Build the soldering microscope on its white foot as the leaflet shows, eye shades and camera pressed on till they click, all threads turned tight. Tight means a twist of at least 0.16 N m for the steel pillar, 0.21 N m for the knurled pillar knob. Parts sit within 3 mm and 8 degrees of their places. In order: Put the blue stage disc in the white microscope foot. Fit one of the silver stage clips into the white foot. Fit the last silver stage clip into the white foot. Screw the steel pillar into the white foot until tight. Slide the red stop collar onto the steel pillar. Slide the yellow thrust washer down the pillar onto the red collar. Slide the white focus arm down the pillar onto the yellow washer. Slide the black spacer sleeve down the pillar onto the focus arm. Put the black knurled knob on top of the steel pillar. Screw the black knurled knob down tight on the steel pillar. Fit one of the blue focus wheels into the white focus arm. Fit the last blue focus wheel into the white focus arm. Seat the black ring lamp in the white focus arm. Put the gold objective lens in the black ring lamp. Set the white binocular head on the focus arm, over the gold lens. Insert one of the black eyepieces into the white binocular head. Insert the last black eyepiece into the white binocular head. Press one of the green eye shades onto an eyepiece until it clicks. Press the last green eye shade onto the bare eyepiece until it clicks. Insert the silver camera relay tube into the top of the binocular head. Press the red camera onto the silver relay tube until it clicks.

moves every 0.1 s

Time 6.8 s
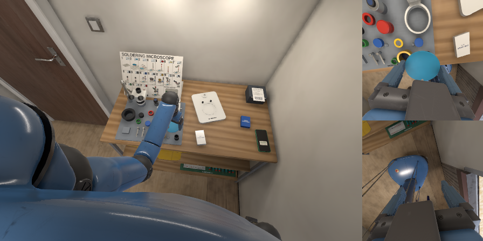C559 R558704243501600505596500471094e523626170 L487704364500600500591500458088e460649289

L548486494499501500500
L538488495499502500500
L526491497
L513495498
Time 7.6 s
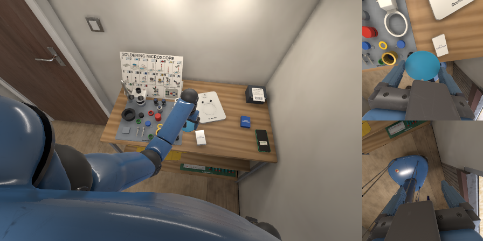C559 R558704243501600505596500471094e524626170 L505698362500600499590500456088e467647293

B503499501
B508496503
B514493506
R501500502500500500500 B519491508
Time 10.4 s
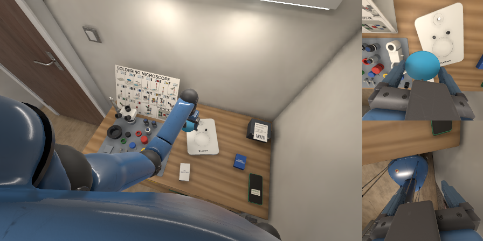C559 R558704243501600505596500471094e524626169 L505699362500600499590500456088e466647293

R499512499e499513500 L499512499e500513500
R499519499e500519500 L499519499e500519500
R500524500e500521501 L500524500e500521500
R501525501e500522501 L500525500e500520500
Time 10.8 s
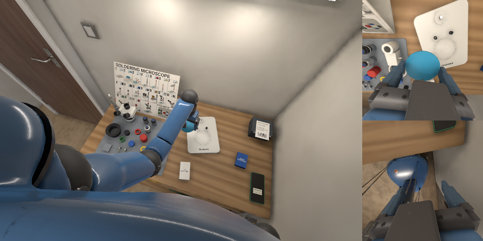C559 R558705243501600505596500471094e525626170 L505700362500600499590500456088e467647293

R500522500e500520500 L501521500e500520500
R500520500e500520500 L501519500e500520500
R500519500e500520500 L500519500e500520500
R500518499e500520500 L499518500e500520500
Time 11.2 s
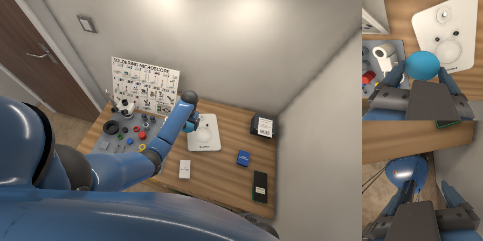C559 R558705243501600505596500471094e524626170 L505700362500600499590500456088e467647293

R500519499e500520500 L499519500e500520500
R500517500e500519499 L500517500e500520500
R500511500e500517499 L500511500e500518500
hold
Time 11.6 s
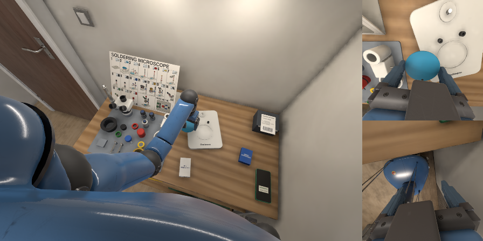C559 R558704243502600505596500471094e524626169 L505699362500600499590500456088e467647293

hold
hold
R500501500
hold
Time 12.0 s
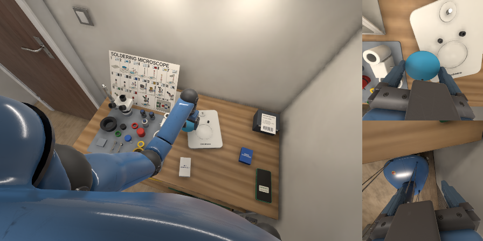C559 R558703243501600505596500471094e524626170 L505698362500600499590500456088e467647293

L505502499
L518505497500501500500
L532508495
L541510493501501500500
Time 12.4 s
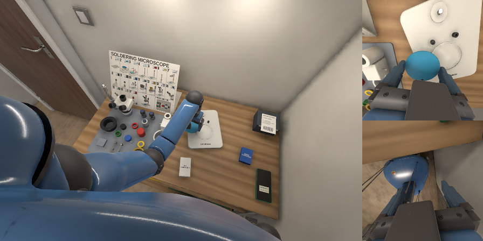C559 R558703243502600505596500471094e524626170 L513701361500600499589500455088e470646294

L544513492501502500500
L536517493
L524517496500501499500
R499500500 L511510498
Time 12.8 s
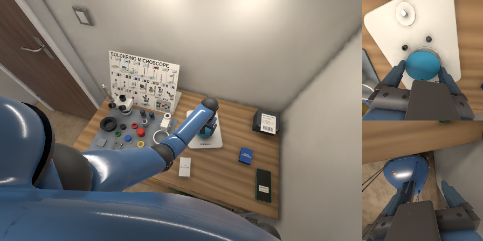C559 R558703243501600505596500471094e524626170 L528708358499600500588500453088e478642297

hold
hold
hold
hold
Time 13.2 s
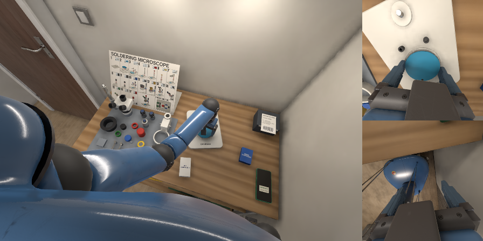C559 R558703243501600505596500471094e524626170 L529708358500600500588500453088e479642297

hold
L500501501
L500503501
L500504500
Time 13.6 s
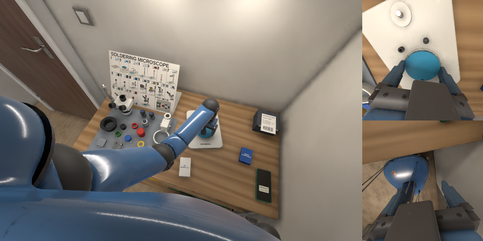C559 R558704243501600505596500471094e524626169 L529709358500600500588500453088e479642297

L500504500
L501503500
hold
hold
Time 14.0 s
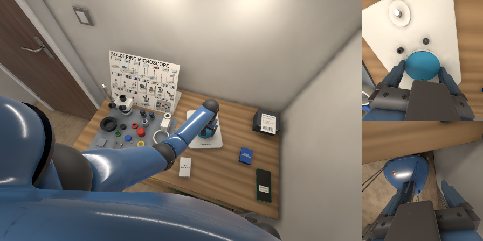C559 R558704243501600505596500471094e524626169 L529711358500600500588500453087e479642297

L500500500500500500510
hold
hold
hold
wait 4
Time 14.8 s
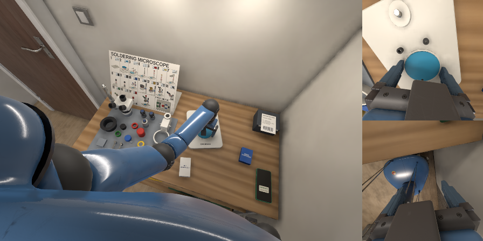C559 R558704243501600505596500471094e524626170 L529711358500600500588500453094e479642297

L494497488
L487495476
L481494472
L476493473500499500492
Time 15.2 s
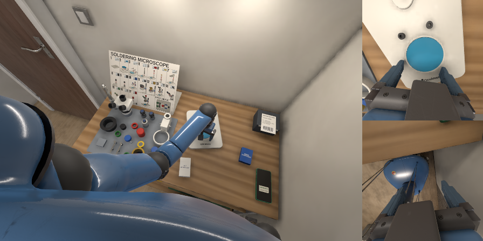C559 R558704243501600505596500471094e524626169 L524709350500600500588500453094e473647289

L466495480500498500500
L456497490500497500485
L451498495500497500500
L450498497500497500487
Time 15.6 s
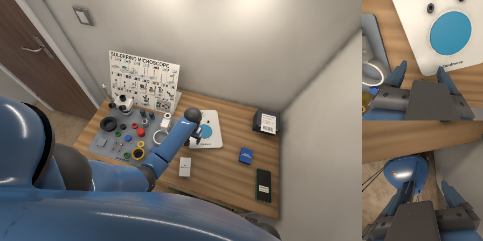C559 R558704243501600505596500471094e524626170 L506707344501600500590500456079e461652278

L450498497500497500500
L450497496499497501493
L451497496500497501500
L451498497500497501493
